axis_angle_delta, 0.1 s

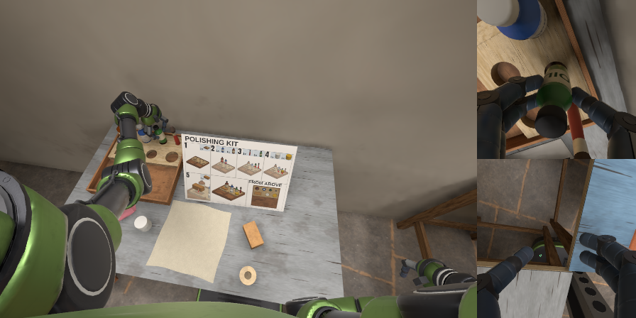R 190 -481 162, -13 -13 -98, -95 -26 16, 53, tips 0 -36 146, 12 34 146, -12 34 146. L 667 473 98, -1 1 -100, 86 -50 -1, 28, tips 0 23 144, 12 -23 146, -12 -22 146. Base. Camera 101 12 887, 52 8 -85, 16 -99 0

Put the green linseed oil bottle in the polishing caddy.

right position: 0.0 0.0 0.0; rotation: 0.99 -0.14 0.02 0.1; gripper: 5.3; thumb: 0.0 0.0 0.0; index: 0.0 0.0 0.0; middle: 0.0 0.0 0.0
left position: 0.1 0.0 -0.6; rotation: 0.60 0.80 0.01 1.8; gripper: 1.3; thumb: 0.0 -1.2 -0.4; index: 0.0 1.0 -0.3; middle: 0.0 1.0 -0.3
base: 0.0 0.0 0.0
